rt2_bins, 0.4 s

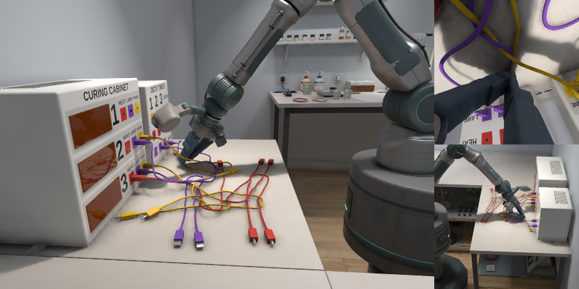R 629 256 27, 55 8 -83, 32 90 29, 0. Base. Camera 164 904 314, 45 -84 -30, -88 -47 -3

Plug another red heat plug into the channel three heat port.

0 126 129 141 128 131 138 255 128 128 128
